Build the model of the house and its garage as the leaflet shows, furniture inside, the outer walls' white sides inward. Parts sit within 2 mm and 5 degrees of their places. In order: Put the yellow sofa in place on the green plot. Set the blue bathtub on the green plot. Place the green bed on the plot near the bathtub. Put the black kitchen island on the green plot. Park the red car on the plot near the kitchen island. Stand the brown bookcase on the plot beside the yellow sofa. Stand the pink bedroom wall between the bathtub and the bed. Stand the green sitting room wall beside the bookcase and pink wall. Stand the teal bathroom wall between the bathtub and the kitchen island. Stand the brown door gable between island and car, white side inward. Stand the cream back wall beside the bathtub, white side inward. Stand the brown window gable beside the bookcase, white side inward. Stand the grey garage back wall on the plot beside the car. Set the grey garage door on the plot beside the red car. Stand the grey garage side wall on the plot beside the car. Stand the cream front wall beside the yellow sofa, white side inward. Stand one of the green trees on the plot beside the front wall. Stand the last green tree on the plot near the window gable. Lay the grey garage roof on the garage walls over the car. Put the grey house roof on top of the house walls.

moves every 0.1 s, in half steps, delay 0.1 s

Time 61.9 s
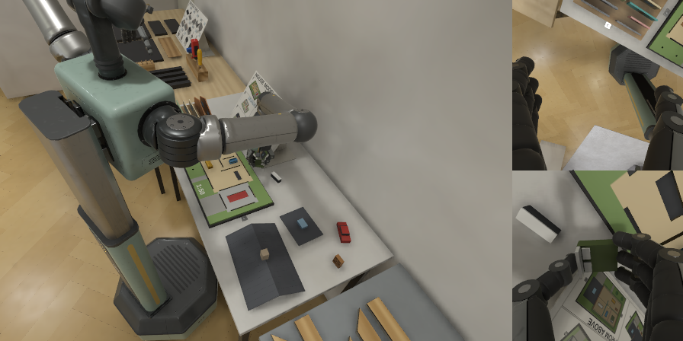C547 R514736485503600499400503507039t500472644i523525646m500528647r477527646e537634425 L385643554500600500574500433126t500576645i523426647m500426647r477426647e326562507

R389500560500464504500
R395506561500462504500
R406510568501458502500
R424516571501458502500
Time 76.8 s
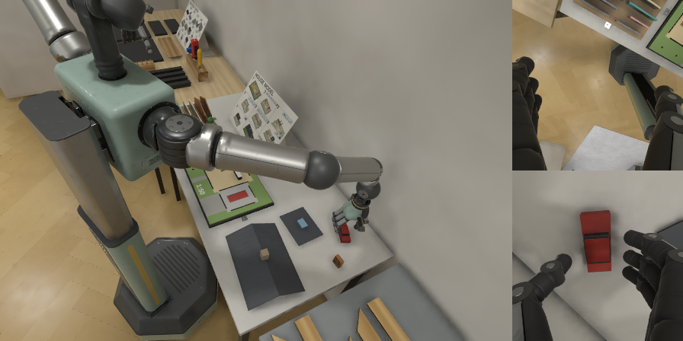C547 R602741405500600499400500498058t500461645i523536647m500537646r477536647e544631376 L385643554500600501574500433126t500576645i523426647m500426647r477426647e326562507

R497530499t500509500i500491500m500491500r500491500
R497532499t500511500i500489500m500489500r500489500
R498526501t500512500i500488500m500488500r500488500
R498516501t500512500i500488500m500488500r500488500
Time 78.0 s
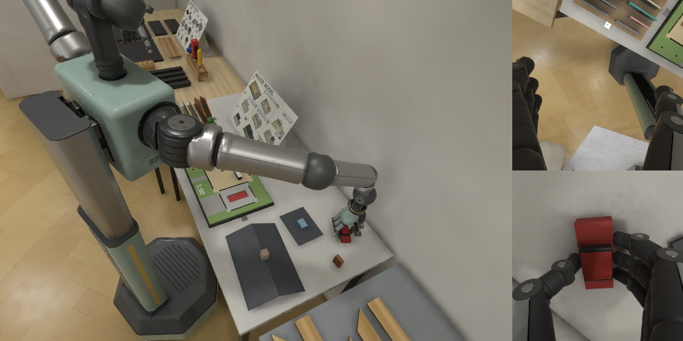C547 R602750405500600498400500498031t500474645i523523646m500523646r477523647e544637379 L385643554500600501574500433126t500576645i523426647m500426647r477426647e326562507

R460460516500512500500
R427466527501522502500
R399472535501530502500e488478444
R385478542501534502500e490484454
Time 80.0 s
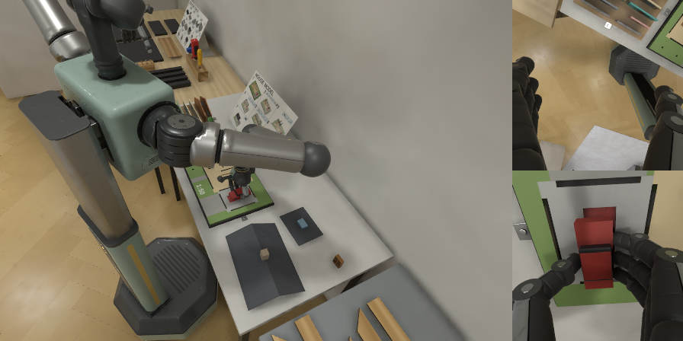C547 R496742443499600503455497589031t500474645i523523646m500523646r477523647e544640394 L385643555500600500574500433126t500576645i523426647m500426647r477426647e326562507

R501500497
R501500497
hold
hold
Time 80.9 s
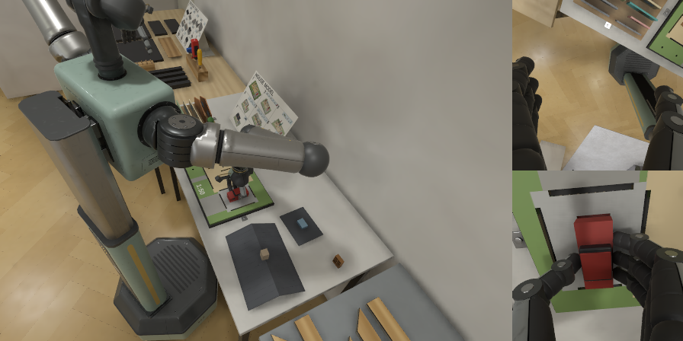C547 R495743444498600503456496590031t500474645i523523646m500523646r477523647e544641394 L385643554500600500574500433126t500576645i523426647m500426647r477426647e326562507

R499498498499500498500
R499498498
hold
R499498498499500498500
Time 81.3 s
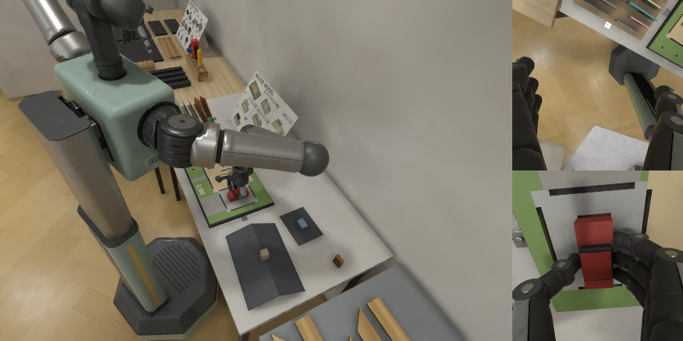C547 R495743444499600503456497590031t500474645i523523646m500523646r477523647e544641395 L385643554500600500574500433126t500576645i523426647m500426647r477426647e326562507

R497498499498500497500
R497498502497500495500
R498500501
R499504498
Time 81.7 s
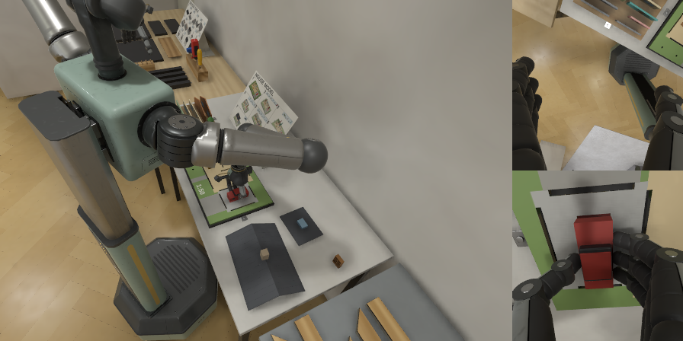C547 R495743444502600501456500590031t500474645i523523646m500523646r477523647e543641398 L385643554500600501574500433126t500576645i523426647m500426647r477426647e326562507

R498508497
R499508498
R501510497
R501510497
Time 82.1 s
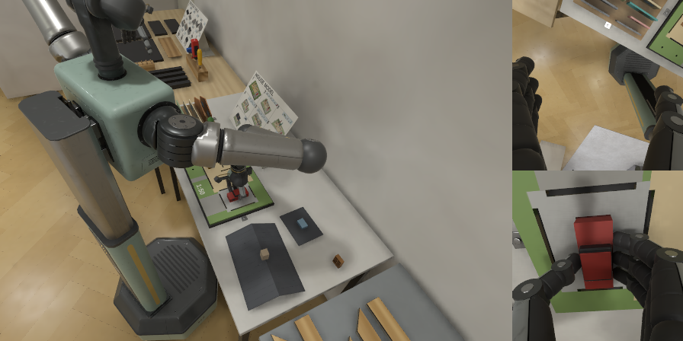C547 R495745444502600501456500590031t500474645i523523646m500523646r477523647e543642399 L385643554500600500574500433126t500576645i523426647m500426647r477426647e326562507

hold
R499502498
R499502498
hold
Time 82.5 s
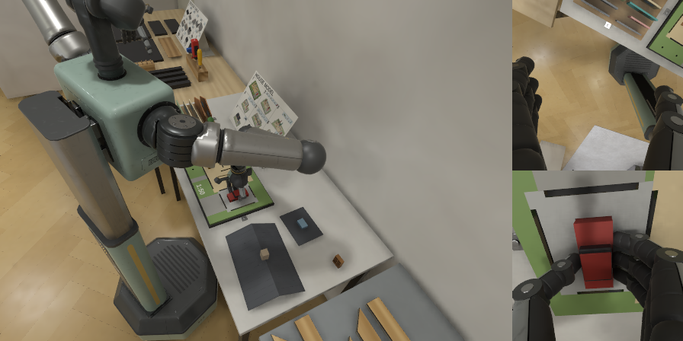C547 R495746444502600501456500590031t500474645i523523646m500523646r477523647e543643399 L385643554500600500574500433126t500576645i523426647m500426647r477426647e326562507

hold
Rt500509498i500495499m500496499r500495499
R499498498t500502500i500499500m500499500r500499500
Rt500499500i500501500m500501500r500501500
hold
Rt500499500i500501500m500501500r500501500
Ri500501500m500501500r500501500
R499496498t500496500i500504500m500504500r500504500
R499490498t500492500i500508500m500507500r500508500
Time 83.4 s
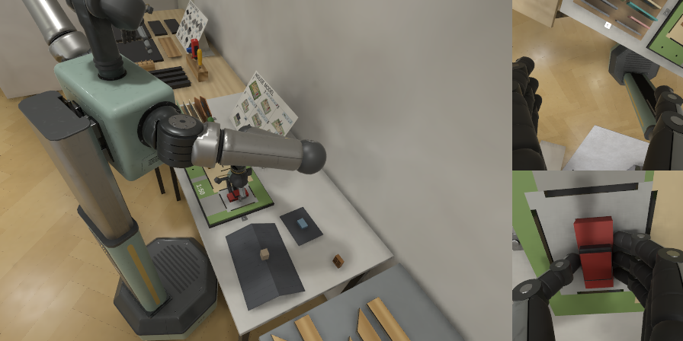C547 R495746444502600501456500590035t500472645i523525647m500525646r477525647e543643399 L385643554500600500574500433126t500576645i523426647m500426647r477426647e326562507

R501474497t500490500i500510500m500510500r500510500
R507458493t500493500
R530450481
R556450465
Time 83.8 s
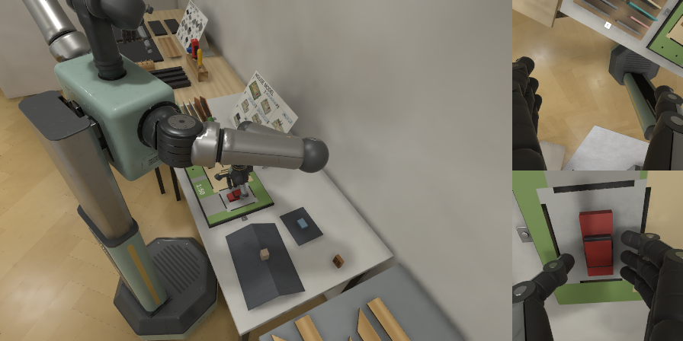C547 R495740444502600501456500590051t500464645i523534647m500533646r477534647e544640397 L385643554500600500574500433126t500576645i523426647m500426647r477426647e326562507

R578460451498498501500
R594470443e494460386
R601478439
R601484439499498498500
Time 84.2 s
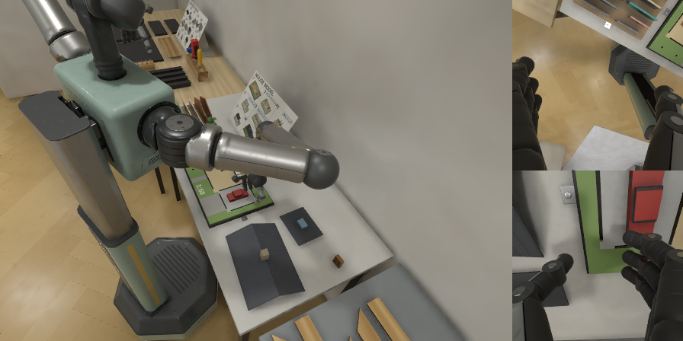C547 R514731433501600500456500590055t500463645i523535647m500535646r477535647e544631376 L385643554500600500574500433126t500576645i523426647m500426647r477426647e326562507

R603490438
R602492441499498498500
R604494440
R603496438497498499500
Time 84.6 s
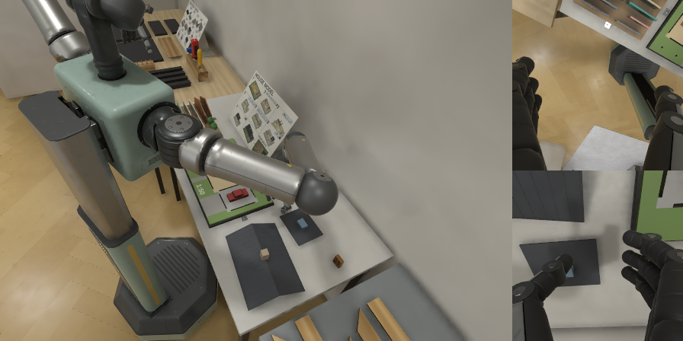C547 R537729419501600500454501589055t500463645i523535647m500535646r477535647e538629355 L385643554500600500574500433126t500576645i523426647m500426647r477426647e326562507

R601498439
R601500439499498498500
R601502439
R602502441498498497500
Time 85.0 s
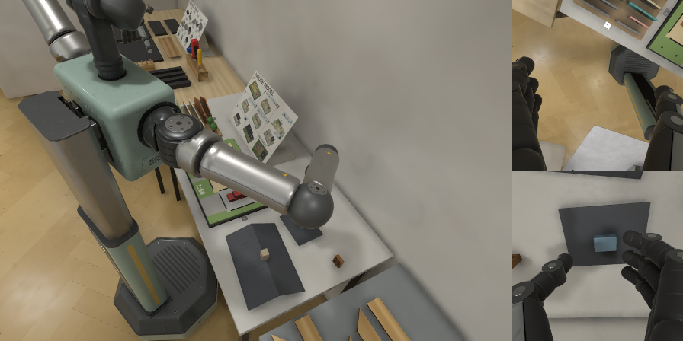C547 R560729406501600499453502588055t500463645i523535647m500535646r477535647e534628346 L385643554500600501574500433126t500576645i523426647m500426647r477426647e326562507

R602504441
R600504442497498499500e513496520
R599506440e515496531
R602508441e521502541
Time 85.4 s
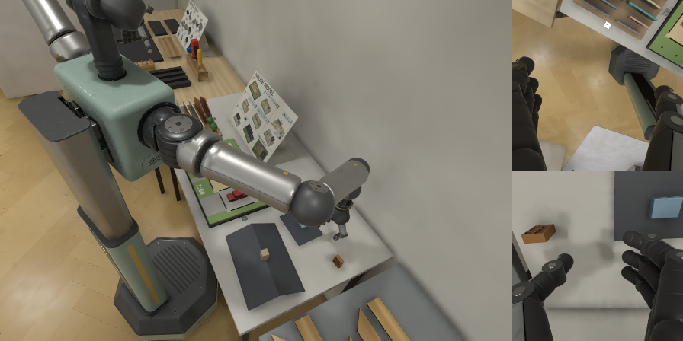C547 R583730393501600497452503588055t500463645i523535647m500535646r477535647e535628347 L385643554500600501574500433126t500576645i523426647m500426647r477426647e326562507

R595512440498498497500e523508547
R586512446e526510557
R568512457
R545512474
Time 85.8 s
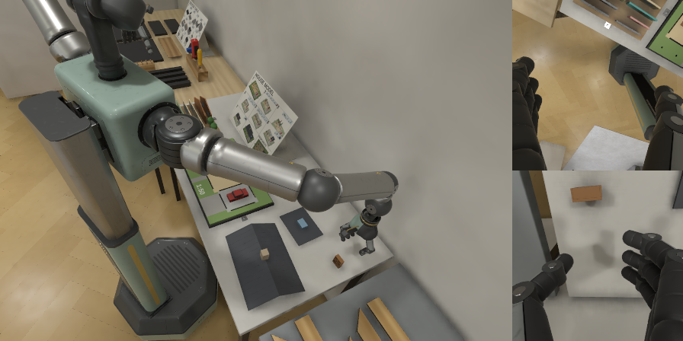C547 R604733381501600497451504587055t500463645i523535647m500535646r477535647e539629358 L386643554500600501574500433126t500576645i523426647m500426647r477426647e326562507

R519510486
R504504495499500498500
hold
hold
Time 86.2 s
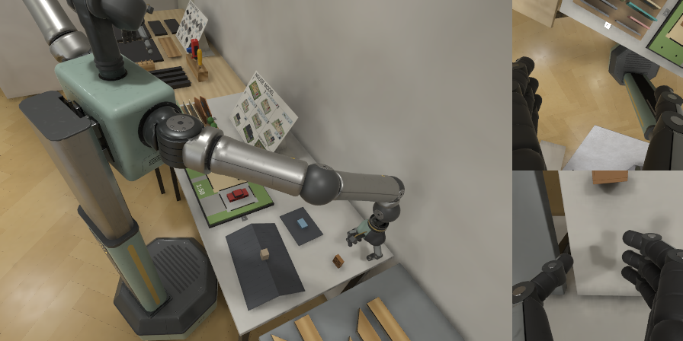C547 R608735378502600496451504587055t500463645i523535647m500535646r477535647e541632364 L385643554500600501574500433126t500576645i523426647m500426647r477426647e326562507

hold
hold
hold
hold
R496496500
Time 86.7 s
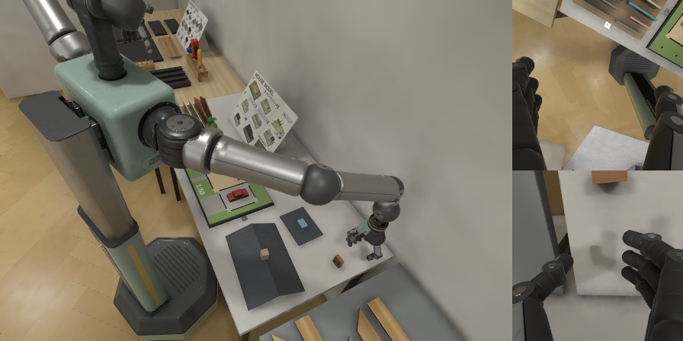C547 R608735378502600496451504587055t500463645i523535647m500535646r477535647e541632364 L385643554500600501574500433126t500576645i523426647m500426647r477426647e326562507

R494496501
hold
hold
hold
B496502500
